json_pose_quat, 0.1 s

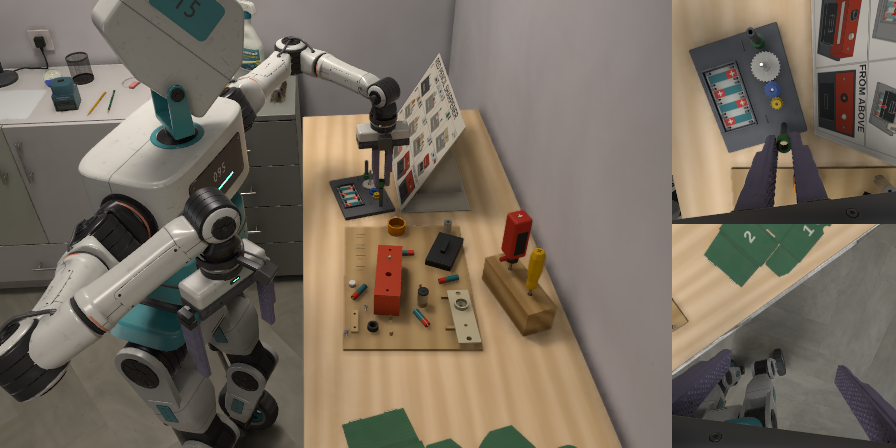R 330 -310 301, 0 0 -100, -36 -93 0, 128. L 350 449 98, 0 0 -100, 90 44 0, 17. Base. Camera 722 -875 1094, -27 72 -64, 94 34 -3
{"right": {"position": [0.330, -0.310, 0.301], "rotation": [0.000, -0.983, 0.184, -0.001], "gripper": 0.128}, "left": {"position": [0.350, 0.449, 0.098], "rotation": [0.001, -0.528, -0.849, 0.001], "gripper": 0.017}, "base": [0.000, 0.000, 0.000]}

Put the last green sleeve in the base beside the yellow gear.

{"left": {"position": [0.350, 0.448, 0.094], "rotation": [0.001, -0.524, -0.851, 0.001], "gripper": 0.009}}
